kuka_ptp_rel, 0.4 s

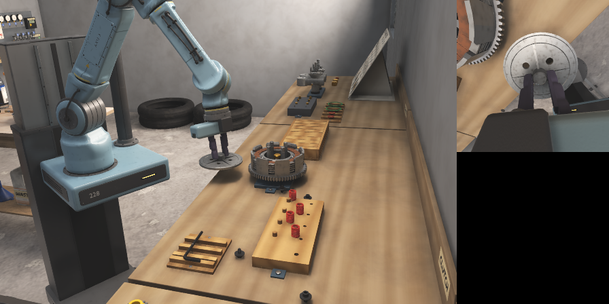R joints -30 26 -1 117 -20 34 37, 477 211 66, 18 -2 -98, -11 -99 0, 21. Torso joints 482. Base. Camera 1305 -438 460, -73 59 -35, 64 77 -5

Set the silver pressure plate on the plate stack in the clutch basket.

PTP_REL {A1 7.53, A2 -3.32, A3 7.07, A4 -5.01, A5 -0.37, A6 8.77, A7 -20.58}
GRIP(11.3)
